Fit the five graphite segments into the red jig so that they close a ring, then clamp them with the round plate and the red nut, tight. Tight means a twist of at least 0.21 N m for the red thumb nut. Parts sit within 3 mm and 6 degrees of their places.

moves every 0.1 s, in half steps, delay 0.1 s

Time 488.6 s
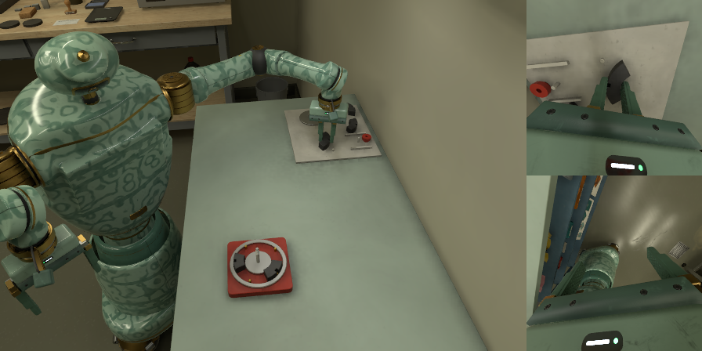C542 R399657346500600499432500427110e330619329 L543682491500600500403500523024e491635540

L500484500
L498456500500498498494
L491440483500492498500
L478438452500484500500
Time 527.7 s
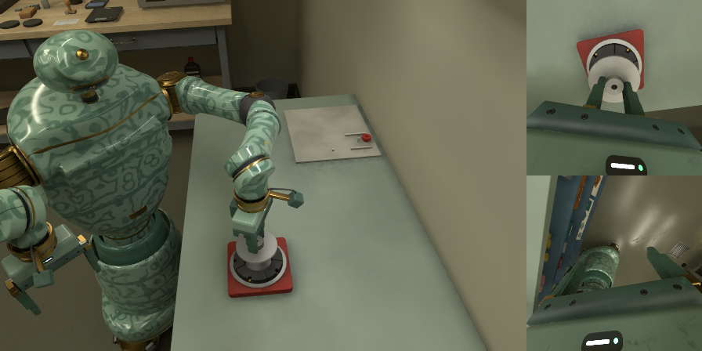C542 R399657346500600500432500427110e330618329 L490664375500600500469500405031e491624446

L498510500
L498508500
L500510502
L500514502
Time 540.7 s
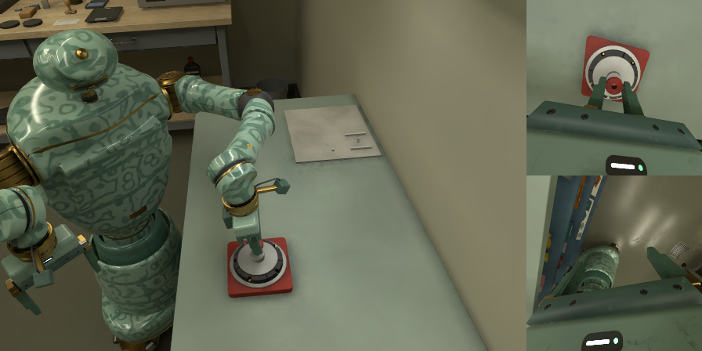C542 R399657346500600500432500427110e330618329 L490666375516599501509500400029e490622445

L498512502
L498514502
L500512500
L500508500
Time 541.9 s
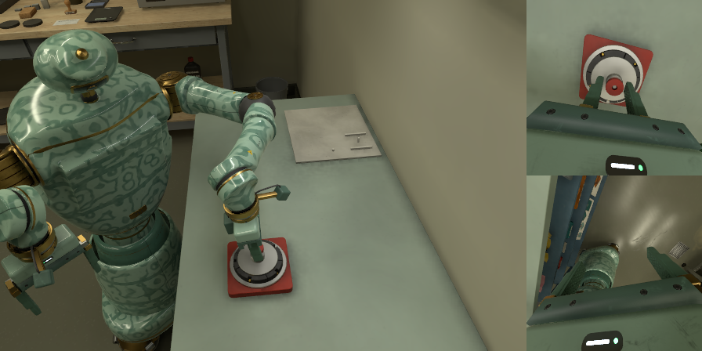C542 R399657346500600499432500427110e330618329 L490670375516599501509500400038e491624446

L498498500499500516500
L498498502498500520500
L498498502498500520500
L500500500499500512500
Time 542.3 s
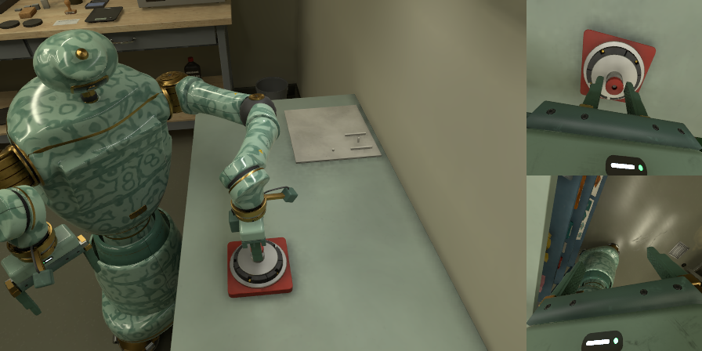C542 R399657346500600499432500427110e330618329 L490670375504600500509500400038e491625446

hold
hold
hold
L500498502500500500480
hold
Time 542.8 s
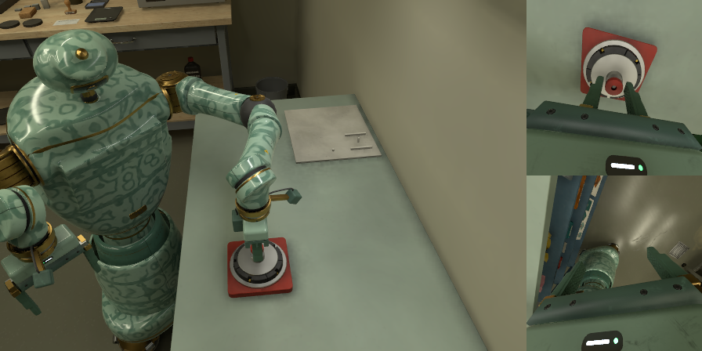C542 R399657346500600499432500427110e330618329 L490670375500600500509500400038e491626446

hold
hold
L498498502500524500500
L498498502500568500500
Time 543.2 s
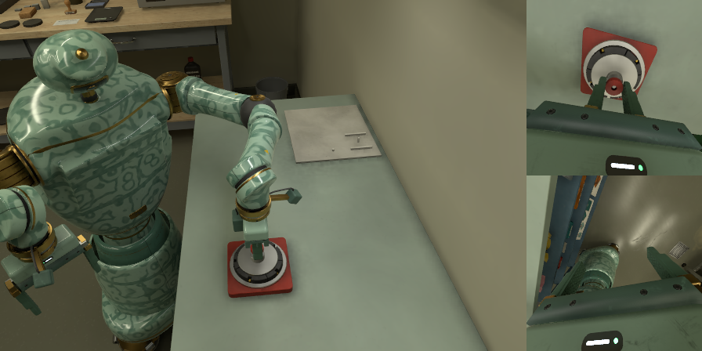C542 R399657346500600500432500427110e330618329 L490670375500600500509500400029e492626446

L498498502500600500500
L498498502500610500500e498534494
L498498502500610500500
L500498502500608500500
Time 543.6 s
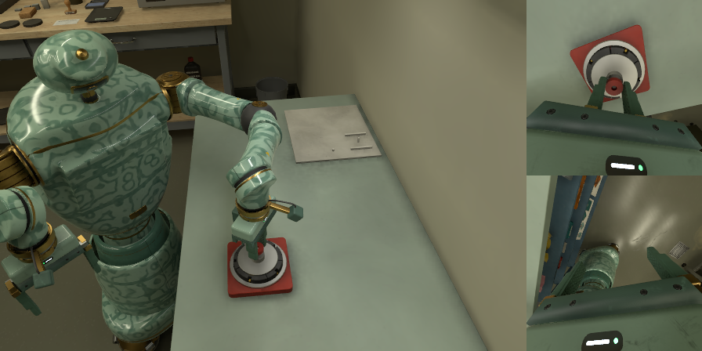C542 R399657346500600500432500427110e330618329 L490670375500600500446500416029e491631445

L500498502500610498500
L500498502500610498500
L500498502500610500500e496516496
L500498502500608498500e500506498
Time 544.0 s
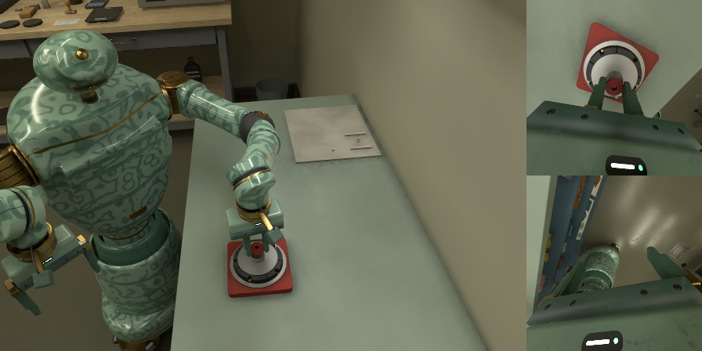C542 R399657346500600500432500427110e330618329 L490670374500600500401500483029e490637444

L500498502500608498500e500502502
L502498502500608498500e500500502
L502498502500610498500e502494504
L502498502500610498500
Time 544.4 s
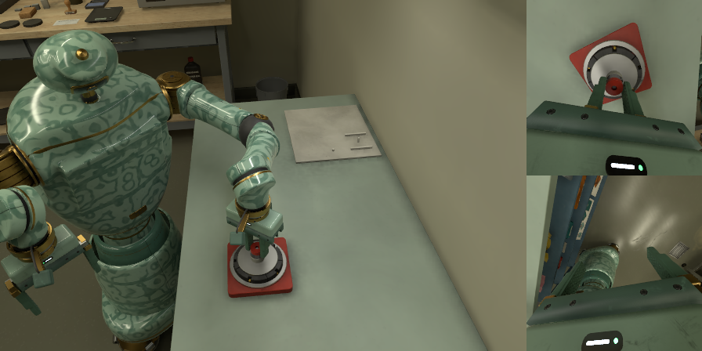C542 R399657346500600499432500427110e330618329 L490670374500600500421500561029e490638443

L502498502500608498500e500502502
L502498502500610498500e500500502
L502498502500610498500e500500502
L502498502498610498500e504496502
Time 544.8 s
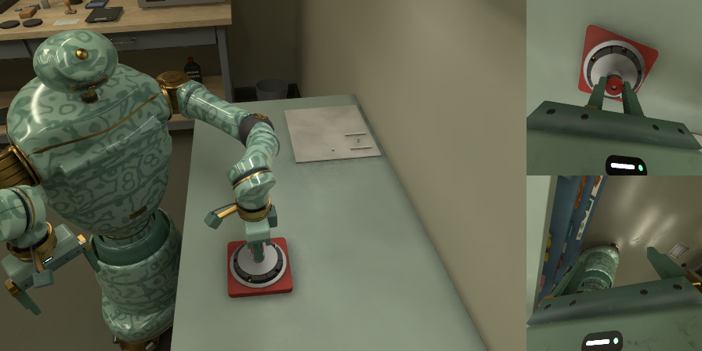C542 R399657346500600499432500427110e330618329 L490670375499600500492500600029e490638443

L502498502498608498500e504496504
L502498500498608498500e502498502
L502498500500610498500e500500500
L502498500500610498500e500502500
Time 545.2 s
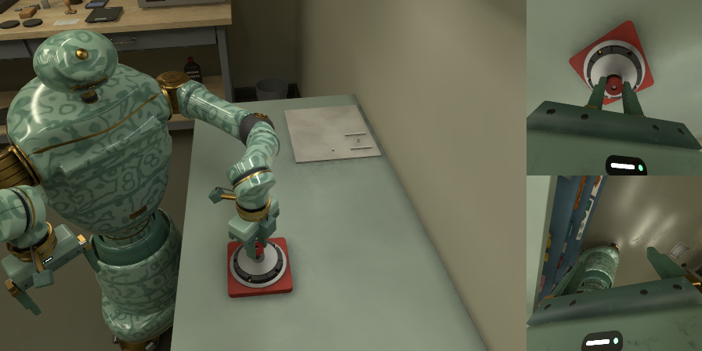C542 R399657346500600499432500427110e330618329 L490671375500600500568500573029e490637444

L502498500500610498500e500502500
L502498500500608498500e500500500
L502498500498608498500
L502498500498610498500
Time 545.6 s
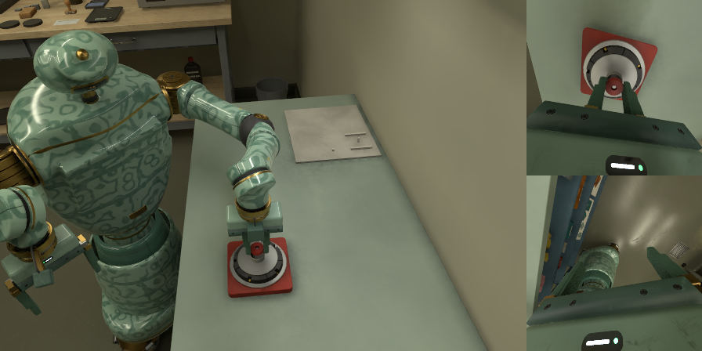C542 R399657346500600499432500427110e330618329 L490671375500600500600500499029e490638443

L500498500500610498500
L500498500500610498500
L500498500498584498500
L500498500498540498500
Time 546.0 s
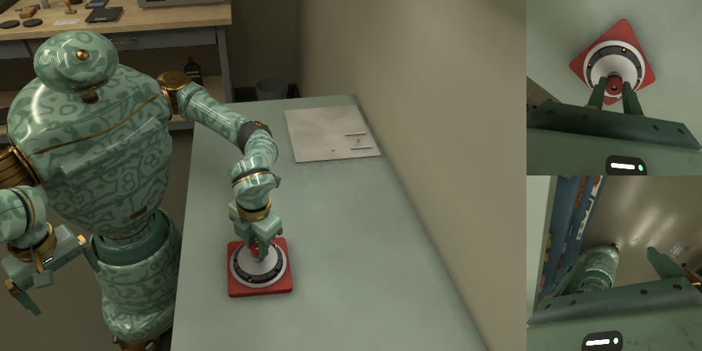C542 R399657346500600500432500427110e330618329 L490671375500600501566501425029e488643441

hold
hold
L500498500498500500515
L500498500498500500509
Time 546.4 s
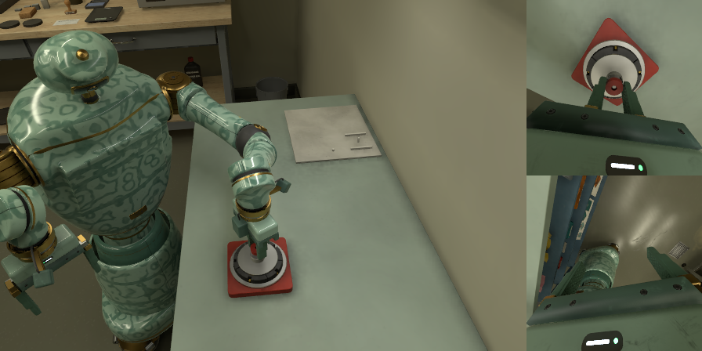C542 R399657346500600499432500427110e330618329 L490671375500600500552500414029e487644441

hold
hold
L500498500500492498500
L500498502500452500500
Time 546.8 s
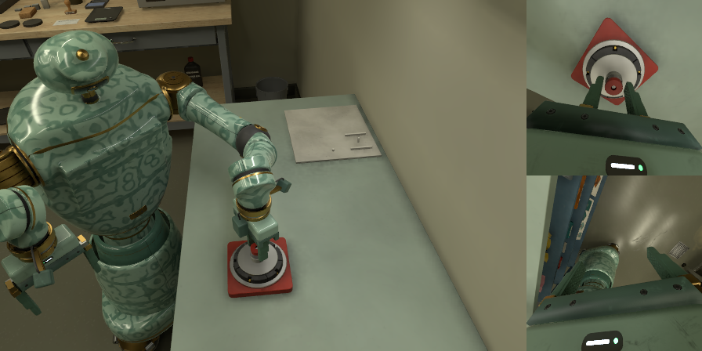C542 R399657346500600500432500427110e330618329 L490671375500600500552500414038e488644441

L498498502500412502500
L498498502500394500500
L498498500500392500500
L500498500498392500500
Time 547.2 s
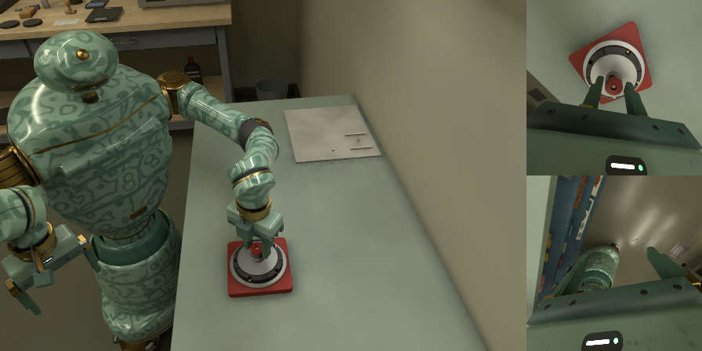C542 R399657346500600499432500427110e330618329 L490671375500600500589500454038e489640443

L500498502498390502500
L500498502500390502500
L498498502500390500500
L498498500500392500500
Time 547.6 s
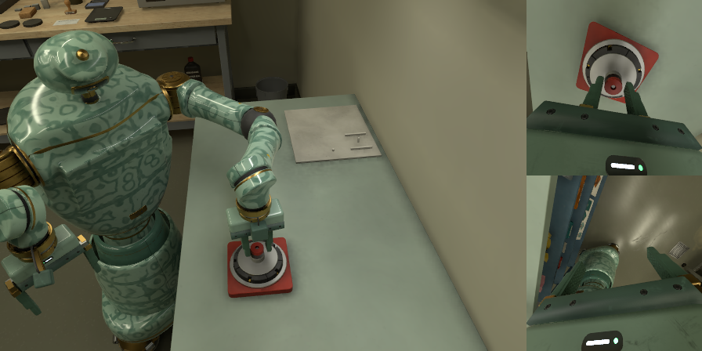C542 R399657346500600499432500427110e330618329 L490671375500600500594500535038e491633445

L498498500498392500500
L500498502498392500500
L500498502500390502500
L498498502500390502500
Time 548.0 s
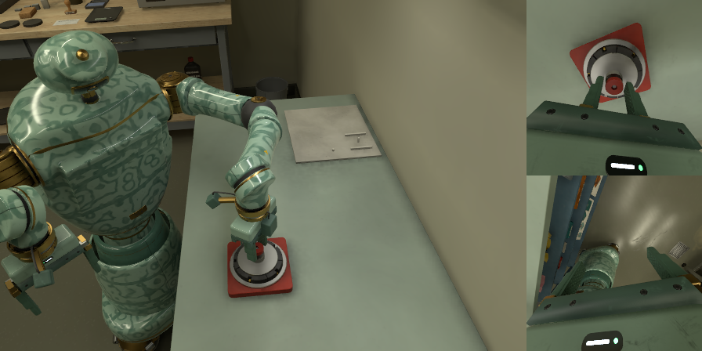C542 R399657346500600500432500427110e330618329 L490671375501600500537500593038e492627446

L498498500500392500500
L498498502500392500500
L498498502500390502500
L500498502500390500500
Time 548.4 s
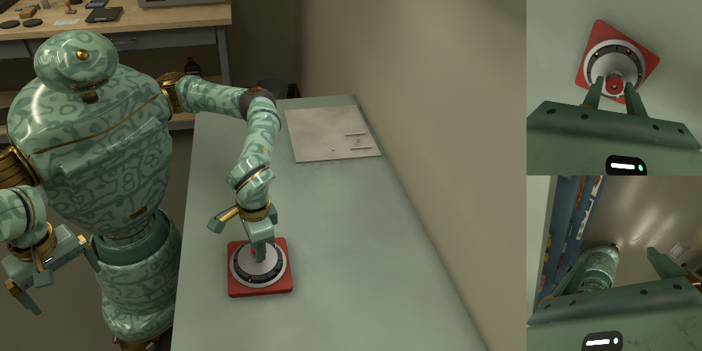C542 R399657346500600500432500427110e330618329 L490671375500600500456500590038e491620447

L500498500500392500500
L498500500500392500500
L498500502500390500500
L500498502500390500500
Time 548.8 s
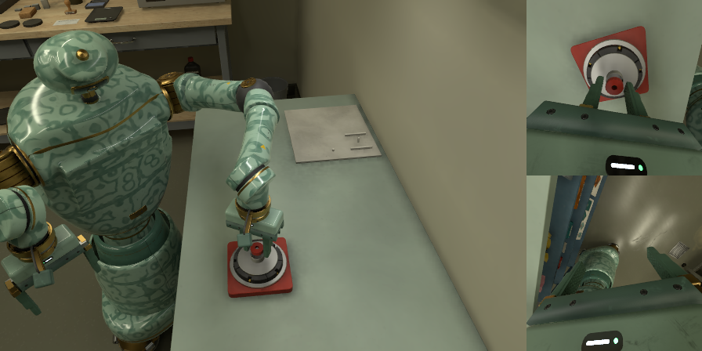C542 R399657346500600499432500427110e330618329 L490671375500600500404500528038e490614447

L500498500498392500500
L498498500498392500500
L498498502500390502500e494488498
L500498502500390502500e498496502
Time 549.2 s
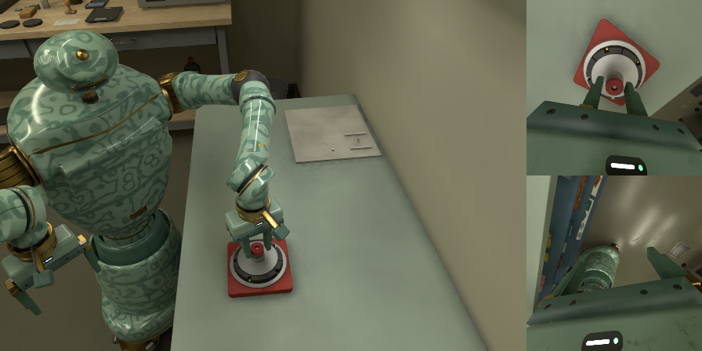C542 R399657346500600499432500427110e330618329 L490671375501600500415500448038e487609447

L500500502500398500500e502504500
L500498500500438500500
L498498500500478500500
hold
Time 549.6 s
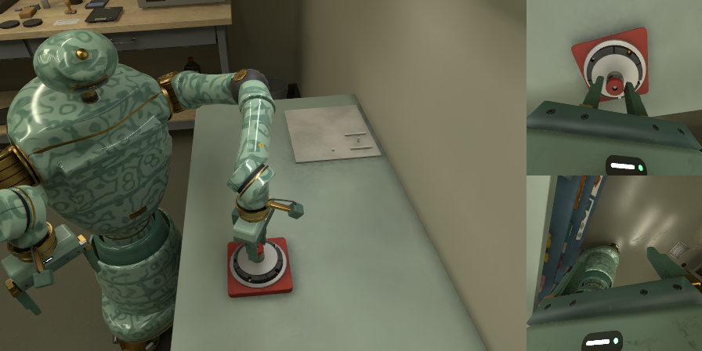C542 R399657346500600500432500427110e330618329 L490671375500600500467500406038e487609447

hold
L500500502500502500480
hold
L500498502500500500500
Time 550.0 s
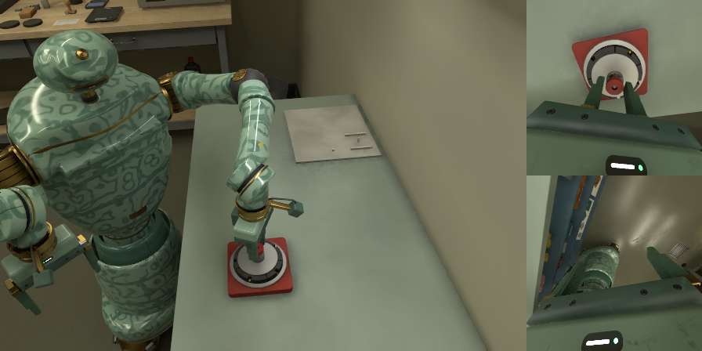C542 R399657346500600500432500427110e330618329 L490670375500600500468500405028e487609447

hold
L500498502500508500500
L500498502500546500500
L500498502500586500500
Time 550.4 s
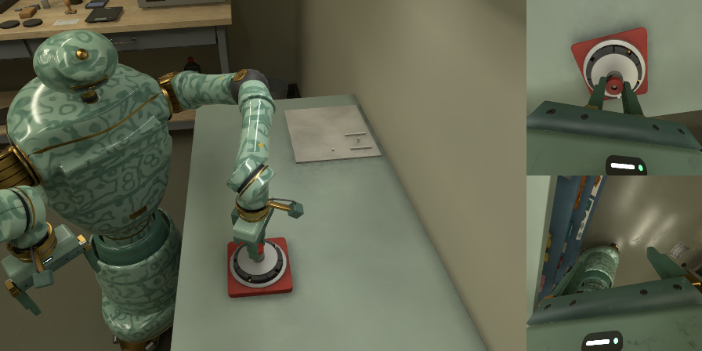C542 R399657346500600500432500427110e330618329 L490670375500600500461500408028e487609447

L500498502500606500500
L500498502500610500500
L500498502500610500500
L500498502500608500500
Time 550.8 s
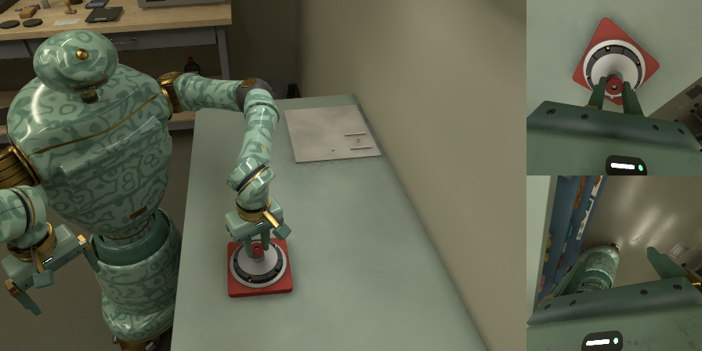C542 R399657346500600500432500427110e330618329 L490671375500600500407500463028e490615447

L500498500500608500500
L500498500500610500500
L500498500498608500500
L500498500498610500500
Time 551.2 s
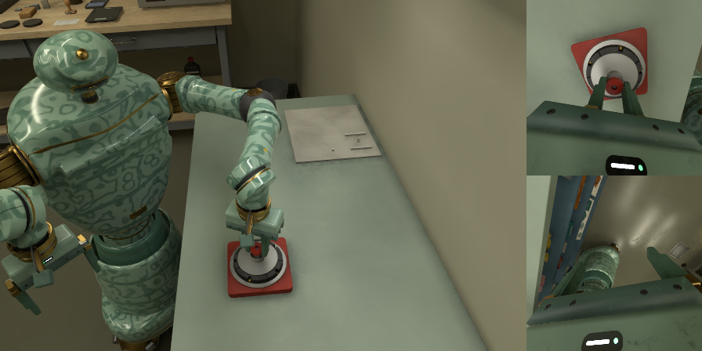C542 R399657346500600500432500427110e330618329 L490671375500600500410500544028e491622447

L500498502500610498500
L500498500500608498500
L500498500500608500500
L500498500498610500500
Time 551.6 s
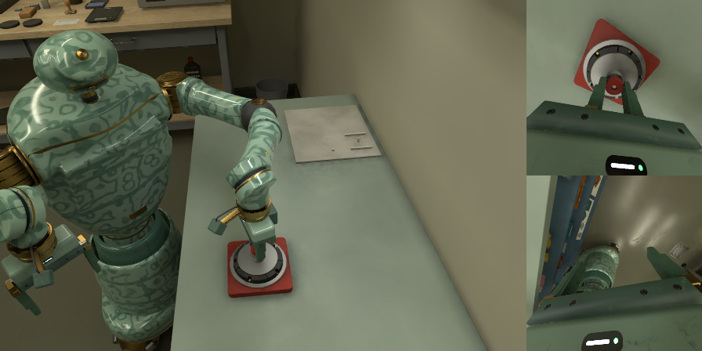C542 R399657346500600500432500427110e330618329 L490671375500600500471500596028e492629446

L500498502498610498500
L500498502500610498500
L500498500500610498500
L500496500500610498500
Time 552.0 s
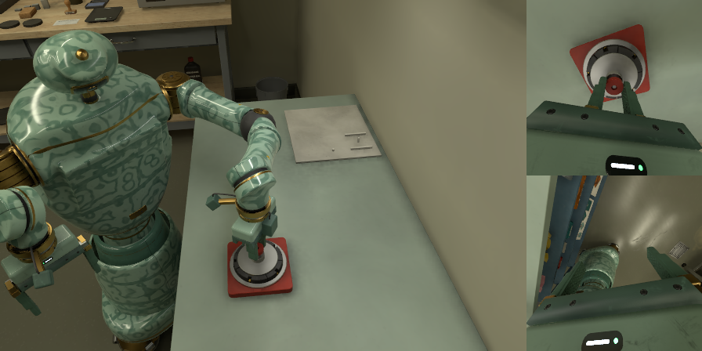C542 R399657346500600500432500427110e330618329 L490671375500600500552500585028e491635444

L500496502500608500500e496514496
L500496502500610500500e498506500
L500498502500610498500e502496502
L500498502500610498500e502496502
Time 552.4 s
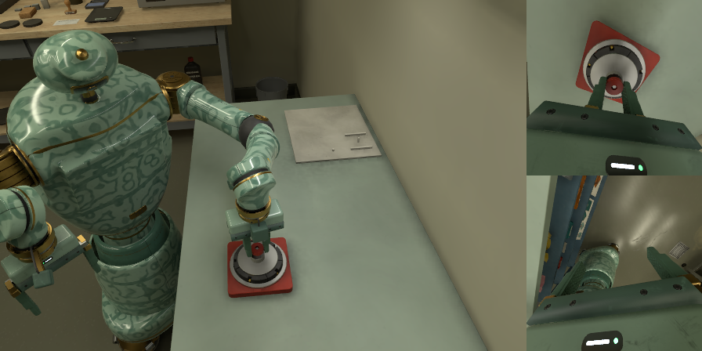C542 R399657346500600500432500427110e330618329 L490671375500600500598500519028e490639443

L500498502500608500500e500502500
L500496502500610498500
L502496502500610498500
L502496502500602498500
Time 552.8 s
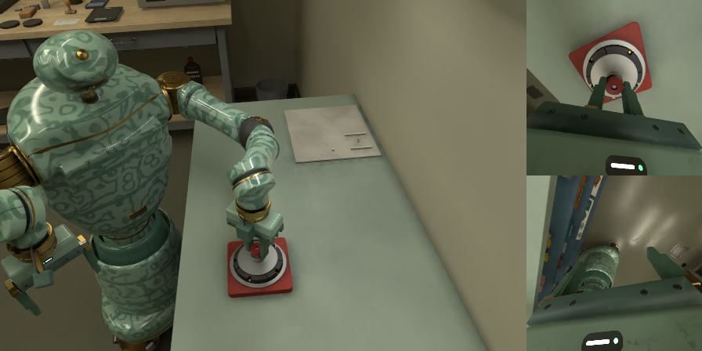C542 R399657346500600500432500427110e330618329 L490671375500600500580500440028e490640443

L502496502500562498500
L502496502500522498500
hold
hold
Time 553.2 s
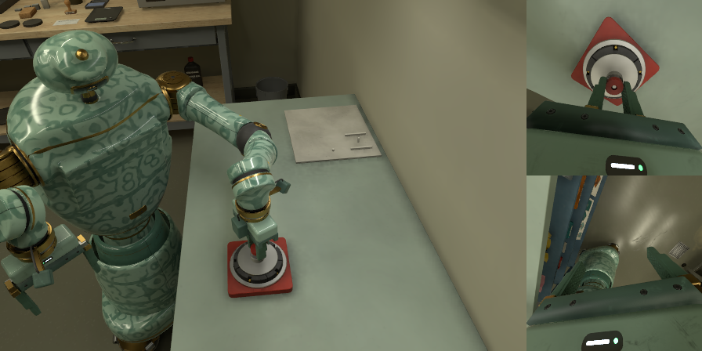C542 R399657346500600500432500427110e330618329 L490671375500600500551500414028e488643442

L502496502500498498515
L502496502500498498510
hold
L498500500
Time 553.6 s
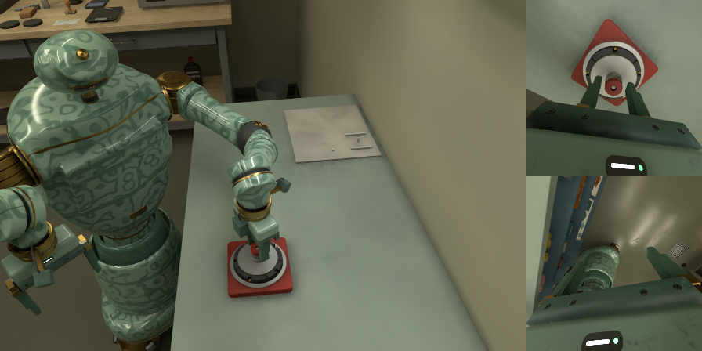C542 R399657346500600499432500426110e330618329 L490671375500600500552500415038e488643442

L498500500500492500500
L498500500498454502500
L498498502498412502500
L498498502500394500500
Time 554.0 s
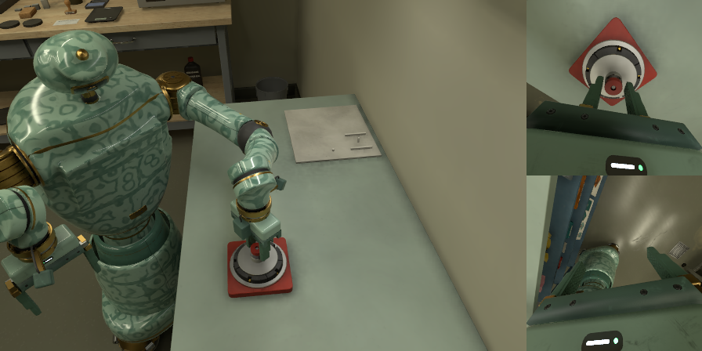C542 R399657346500600500432500427110e330618329 L490671375500600500571500429038e489642442

L498498500500390500500
L498498500500392500500
L500498502500392500500
L500498502498390502500
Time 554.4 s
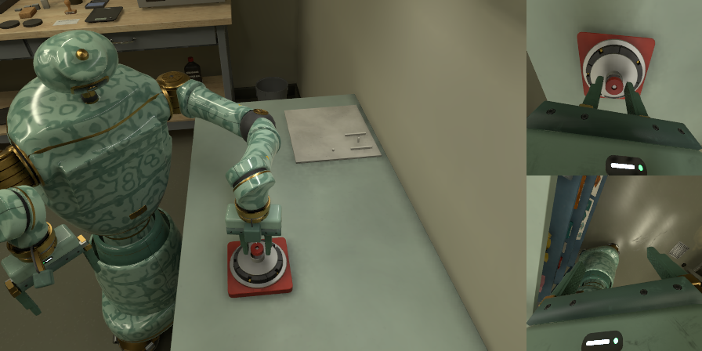C542 R399657346500600500432500427110e330618329 L490671375500600500600499504038e491635444

L500498502498390502500
L498498502500390500500
L498498500500392500500
L498498500500392500500
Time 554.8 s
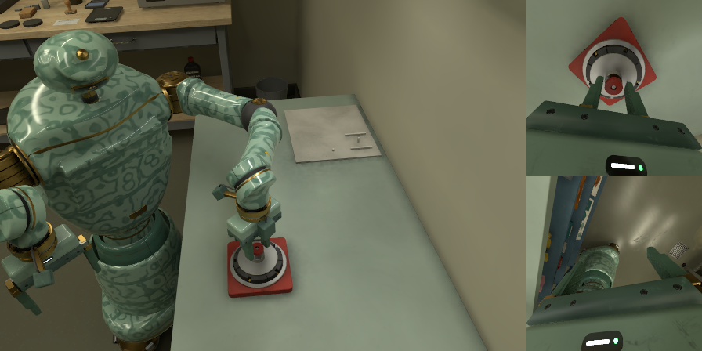C542 R399657346500600500432500427110e330618329 L490671375500600500564500577038e492629446

L500498502500390500500
L500498502500390500500
L498498502498390502500
L498498500498392500500
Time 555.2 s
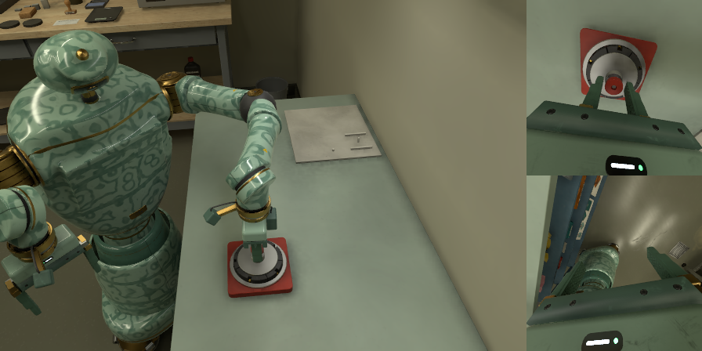C542 R399657346500600500432500427110e330618329 L490671375500600500485500599038e491622447

L500498500500392500500
L498498500500390502500
L498498502500392502500
L500498502500392500500
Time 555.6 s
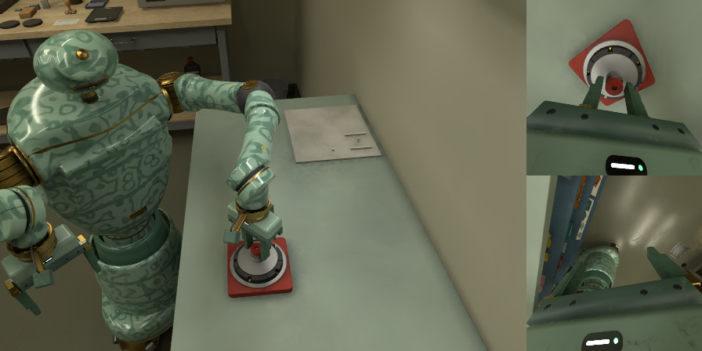C542 R399657346500600500432500427110e330618329 L490671375500600500417500556038e490617447

L500498502500390500500
L498498502500390500500e486466499
L498498502500390500500
L500498500500390500500e492486501
